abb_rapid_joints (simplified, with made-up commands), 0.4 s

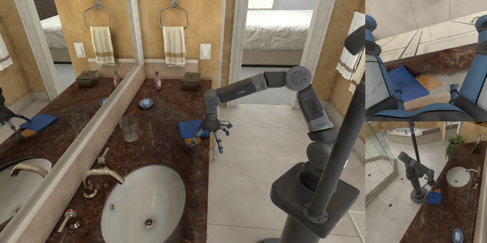R joints 14 36 53 93 149 -67 149, 491 209 900, 1 0 -100, 24 97 0, 150, tips 0 -107 133, 107 0 133, 0 107 133, -108 0 133. Camera -231 940 1684, 67 -51 -54, -62 -78 -3
MoveAbsJ [14.5,35.9,52.6,92.6,149.1,-66.6,149.0], v10, fine, tool0;
g_MoveTo 150.1;
Set_thumb [0.0,-107.2,132.6];
Set_index [107.0,0.0,133.0];
Set_middle [0.0,107.0,133.0];
Set_ring [-107.9,0.5,132.6];

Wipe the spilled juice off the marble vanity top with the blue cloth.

MoveAbsJ [12.3,31.1,55.0,99.7,151.7,-63.9,155.2], v150, fine, tool0;
Set_thumb [0.0,-107.3,132.5];
Set_index [106.7,0.0,132.7];
Set_middle [0.0,106.7,132.7];
Set_ring [-104.8,0.5,133.7];
